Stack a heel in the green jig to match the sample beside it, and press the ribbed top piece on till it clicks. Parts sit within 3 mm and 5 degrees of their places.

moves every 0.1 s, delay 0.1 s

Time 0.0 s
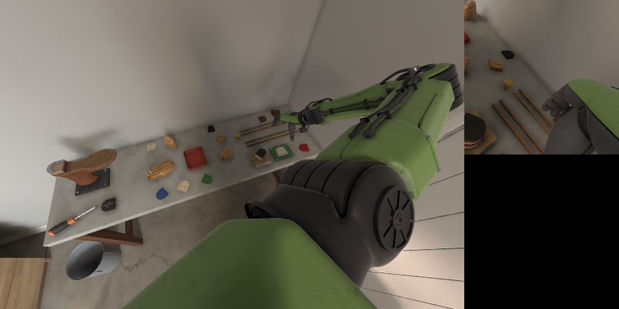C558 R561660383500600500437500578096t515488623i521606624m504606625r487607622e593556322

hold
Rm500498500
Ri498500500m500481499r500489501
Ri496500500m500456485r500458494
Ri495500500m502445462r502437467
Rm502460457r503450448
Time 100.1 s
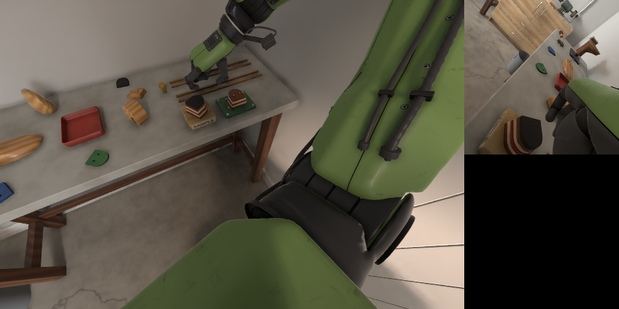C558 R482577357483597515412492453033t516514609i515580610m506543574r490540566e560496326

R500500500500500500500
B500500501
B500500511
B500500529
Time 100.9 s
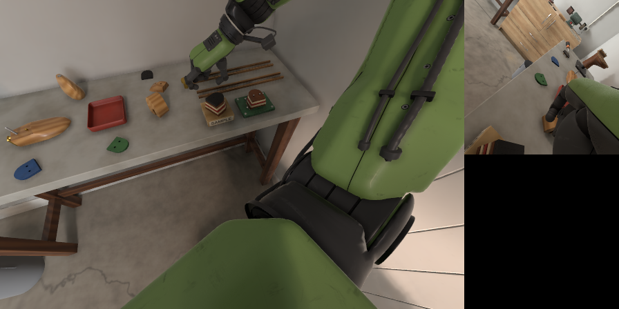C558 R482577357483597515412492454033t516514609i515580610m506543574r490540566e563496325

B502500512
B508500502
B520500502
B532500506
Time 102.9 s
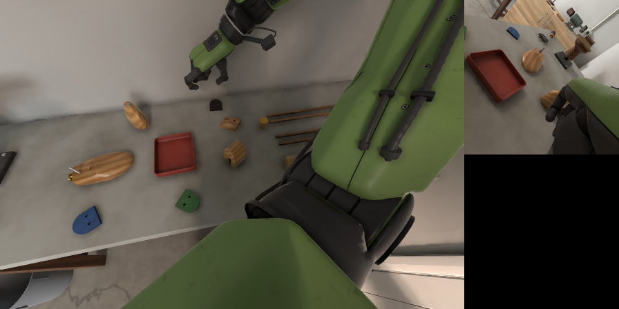C558 R482577357482597516412491453033t516514609i515580610m506543574r490540566e560496327

hold
hold
R499506504500504501500
R498513510500509503500
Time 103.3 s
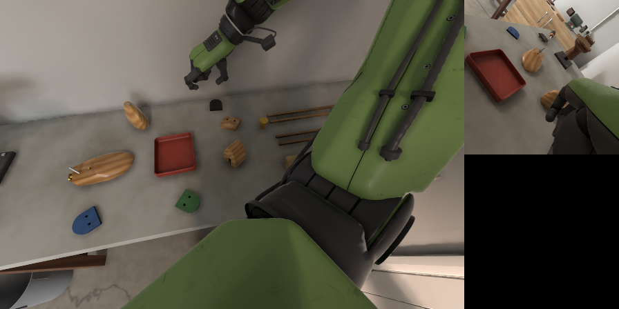C558 R482578358482597516411491456033t516514609i515580610m506543574r490540566e561497327

R499521517499515504500
R502525522498518503500
R504521521497515501500
R505514516498510500500
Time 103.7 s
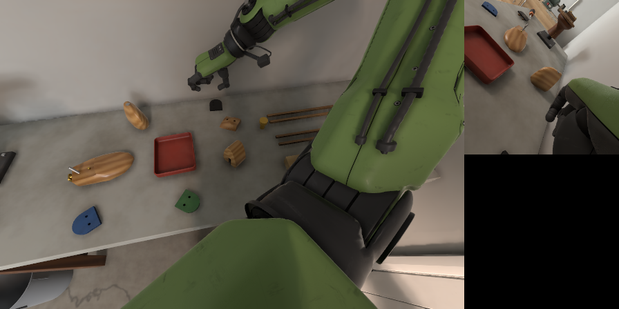C558 R483587366482597517404486477033t516514609i515580610m506543574r490540566e563504331

R503506509499505500500
hold
hold
hold
hold
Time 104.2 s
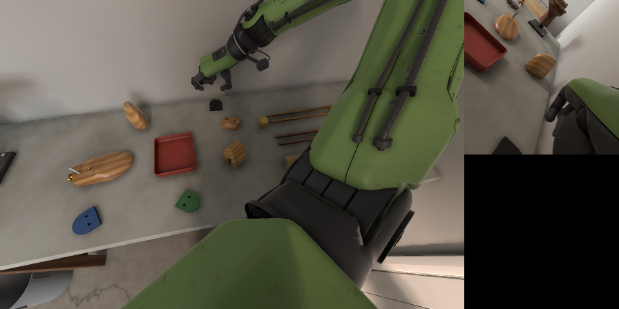C558 R484589368483597517403486481033t516514609i515580610m506543574r490540566e563505332

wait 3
R502505500497501497500
R504511500495502495500
R503519500496503494500
R502524500498504493500
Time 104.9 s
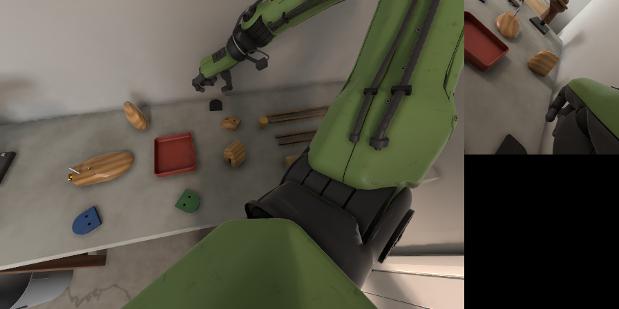C558 R485591368486598513402489483033t516514609i515580610m506543574r490540566e561505333

R501524500501504494500
R500521500503504496500
R500516499504503498500
R500511499503502498500
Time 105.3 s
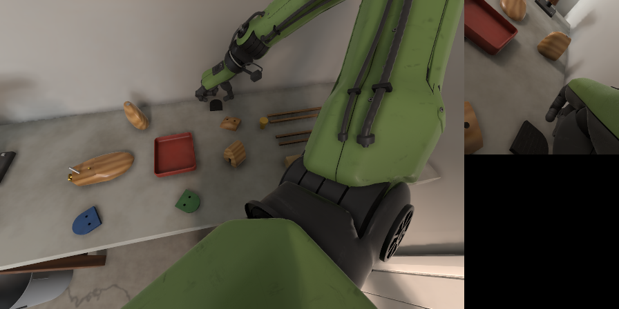C558 R486602368496599515401498490033t516514609i515580610m506543574r490540566e555506336

R500508500502502498500
R499505500
hold
R500500500
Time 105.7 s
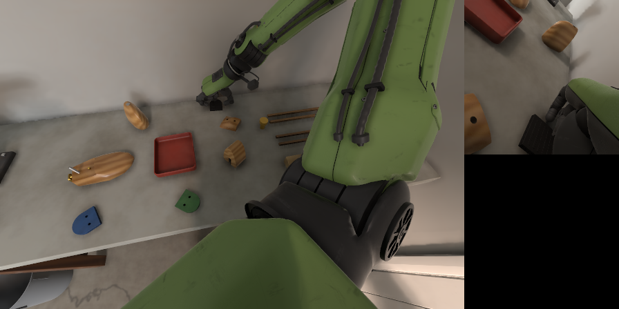C558 R486605368498598518400500492033t516514609i515580610m506543574r490540566e554506337

hold
hold
R499501500501500500500t501504497i501496497
Rt501505497
R500501500501500500500i501496498
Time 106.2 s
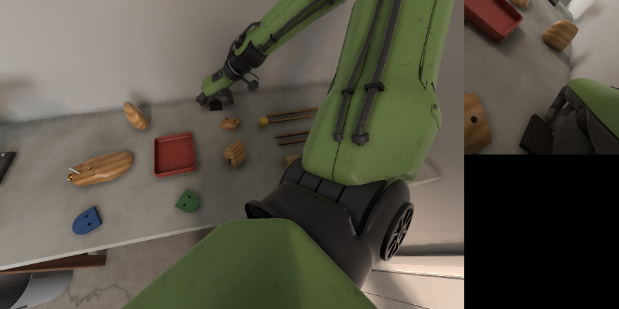C558 R486605368498598519400500492030t516516608i516578609m506543574r490540566e554506337

Rt500505499i500495499
Rt500505500i500495500
Ri500495500
R499498500t500501499i500498499m500500499
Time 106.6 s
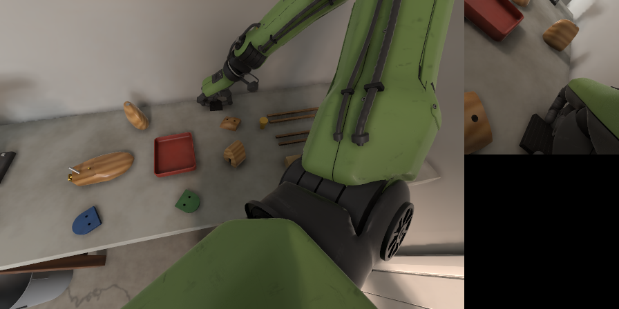C558 R486606369498598519400500492024t516520606i516574608m506543574r490540566e554507337

R499495500499499501500t500503499i500497498m500500497r500500498
R499489498498497503500r500500497
R497481496499494503500t501505499i501495499m500500497
R492471491502489502500i501494499m500500497r500500497
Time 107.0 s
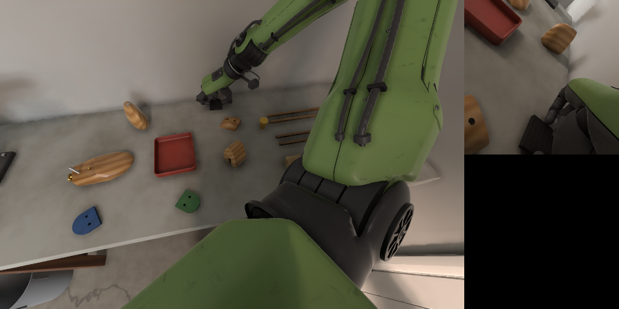C558 R485603368496598518401498490024t516520606i517573607m506543572r490540564e555506336

R488461486505485501500i501495499m500500497r500500497
R488455487507485501500t500504499m500500497
R491454492507487500500i500496499m500500497r500501498
R495463496505490499500i500495499m500500497r500501498
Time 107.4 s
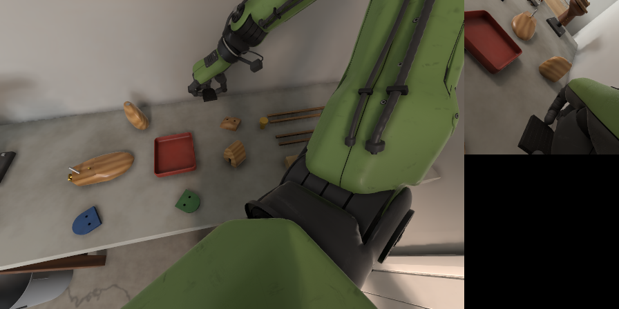C558 R480585364490597524405497469023t517520607i517573608m506543568r490540560e555495328

R497474498504494499500m500501498
R499487499502497500500i501496499m500501498r500501498
hold
hold
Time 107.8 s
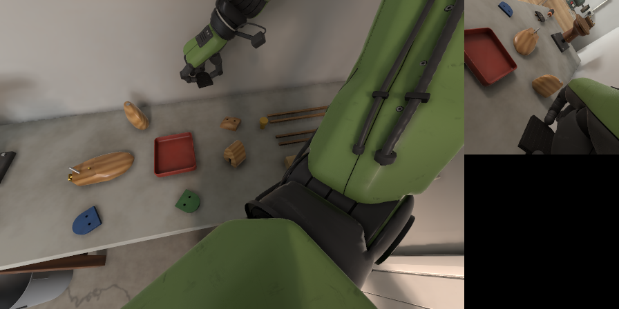C558 R479575363488595528408500461024t517520607i517573608m506544565r490542558e555491324

hold
hold
hold
B497500499
B490500495
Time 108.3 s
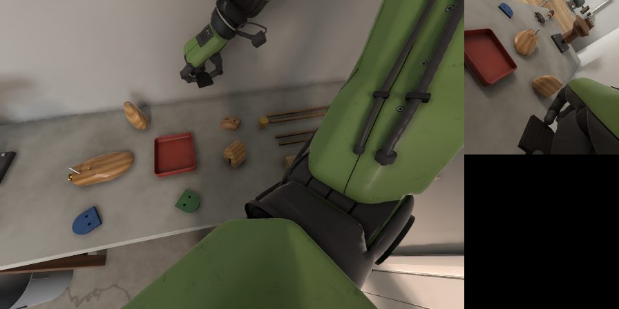C558 R479575363488595527408500461024t517520607i517573608m506545564r490542557e555491324

B479500490
B468500484
B457501478
B449501474
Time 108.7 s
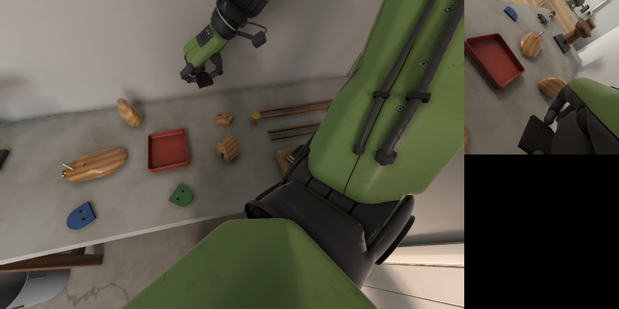C558 R479576363489596527408500461024t517520607i517573608m506545564r490542557e555491324

R501499499 B443502472
B438502470
B435502469
B433502470
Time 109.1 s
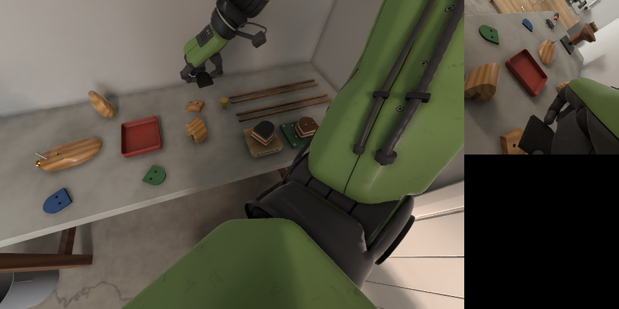C558 R479576363488595527408500461024t517520607i517573608m506545564r490542557e558491321

B434502469
B437502470
B442502472
B448501476
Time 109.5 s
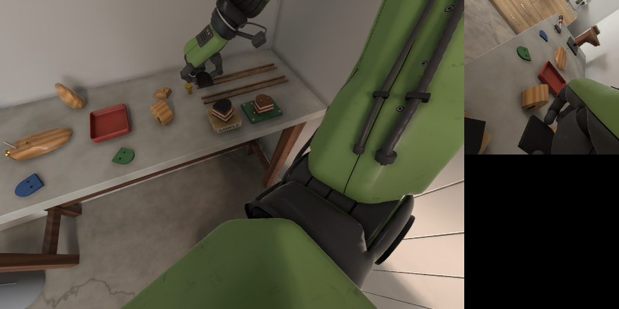C558 R479575363488595528408500461024t517520607i517573608m506545564r490542557e557491322

B456501480
B466501484
B476501488
B487500495
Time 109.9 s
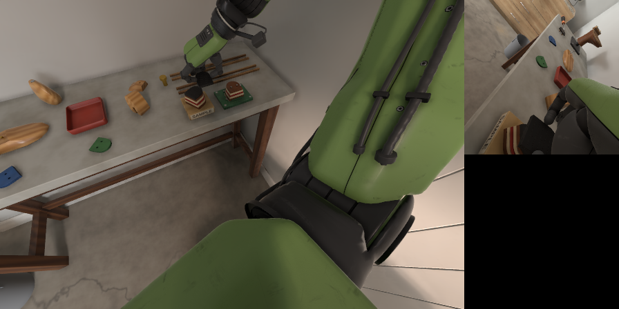C558 R479575363488595528408500461024t517520607i517573608m506545564r490542557e554491325

R498501501 B496500502
B501500511
B501500517
B500500513
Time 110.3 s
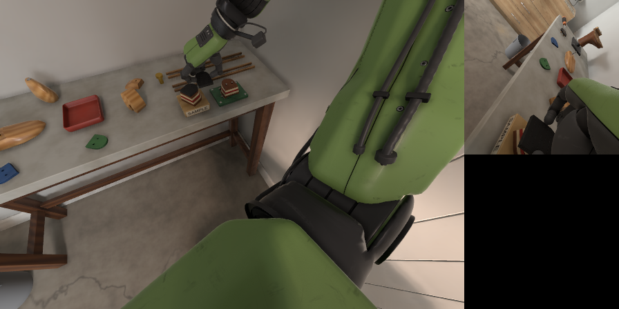C558 R479576363488595528408500461024t517520607i517573608m506545564r490542557e554491325

hold
hold
hold
hold
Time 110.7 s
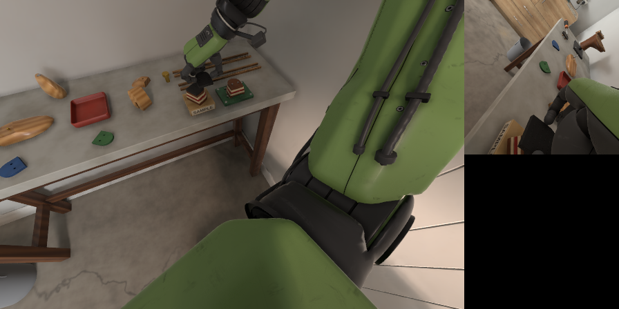C558 R479575363488595528408500461024t517520607i517573608m506545564r490542557e555491324

hold
R505502509498500500500
R511505521496500499500
R518509534495500498500
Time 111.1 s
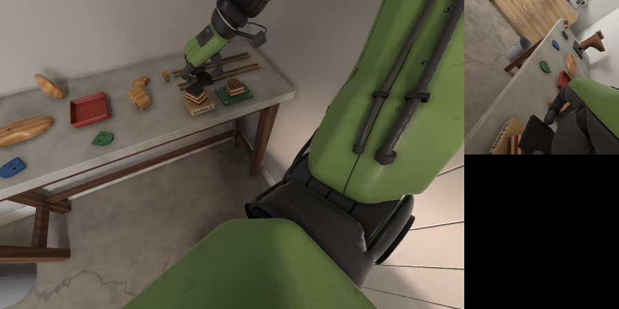C558 R480576364488596527408500461024t517520607i517573608m506545564r490542557e555492326

R525511542495500497500
R529515543495500495500m500500501r500500501
R530518540496501494500t500505499i500495498m500500499r500501500
R524517531498501495500i500494498r500501499
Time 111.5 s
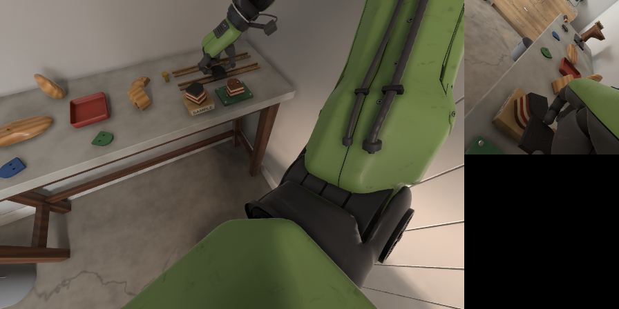C558 R490581380492598519408500461024t517520607i517573608m506544565r490542557e553500333

R516512521500501496500t500506498i501493497
R507506510500500497500i501494498
R501502503t500504499i501496499
hold
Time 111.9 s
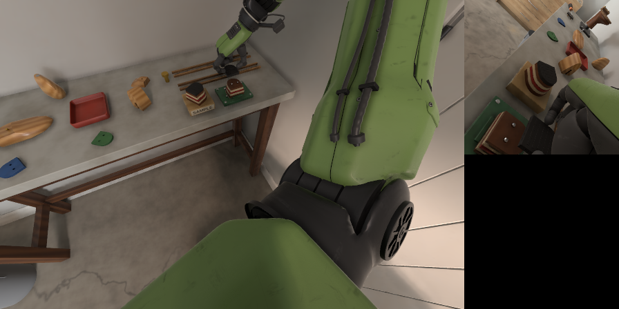C558 R499586390498599517408505462024t517520607i517573608m506544564r490543556e551506337

Rm500500501r500499501
hold
hold
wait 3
R502500496498499501500
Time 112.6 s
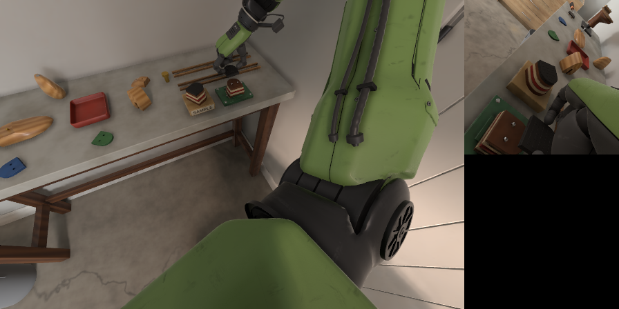C558 R499586390499599517408505462024t517520607i517573608m506544564r490542557e550506337

R504501491496499502500
R507503487495498503500
R508506486494497504500e513508500
R505508490496498503500
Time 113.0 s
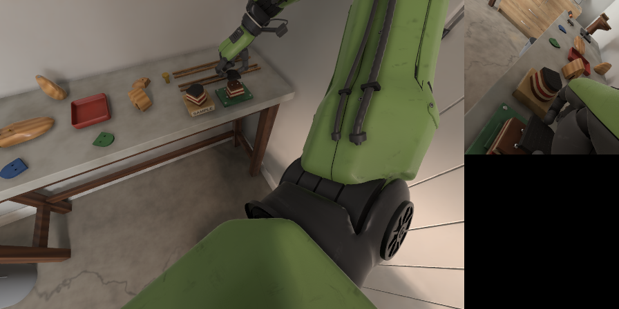C558 R501589385494599510409499459024t517520607i517573608m506545564r490542557e555508338

R502509495
R501506498
R501505498
R500504500
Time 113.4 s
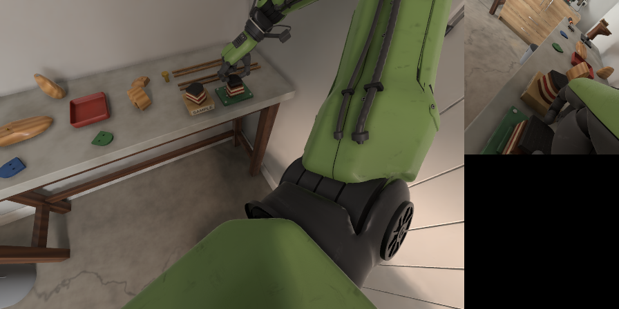C558 R502591383493599508409497458024t517520607i517573608m506544564r490542557e556510338

R500504500
R500504500
R500504499
hold
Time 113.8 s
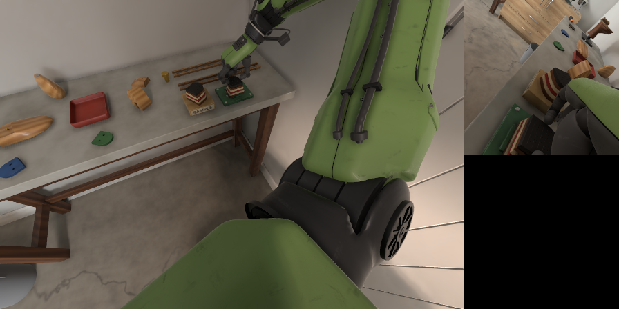C558 R502592384493599509409497458024t517520607i517574608m506544564r490542557e556510338

Ri500494498
Rt500505499r500501499
Rt501506498i501493497m500500499
Rt501505499i501494498
